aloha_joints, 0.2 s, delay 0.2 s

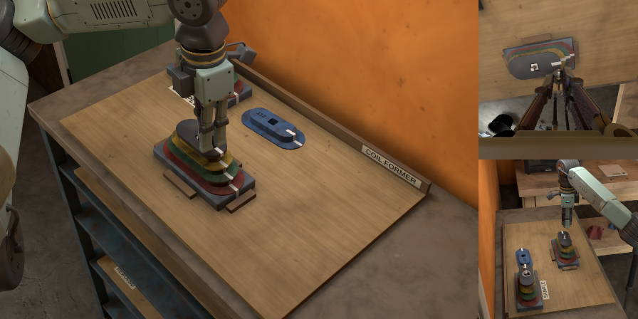R joints -36 108 62 113 61 106 -55, 568 -169 146, 0 -1 -100, -52 -85 1, 16. Torso joints 573. Base. Camera -14 -510 739, 65 32 -69, 44 -90 0
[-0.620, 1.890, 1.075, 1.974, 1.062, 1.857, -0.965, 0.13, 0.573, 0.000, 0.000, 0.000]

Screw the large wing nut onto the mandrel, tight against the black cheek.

[-0.693, 1.903, 1.093, 1.907, 1.080, 1.875, -0.266, 0.00, 0.572, 0.000, 0.000, 0.000]
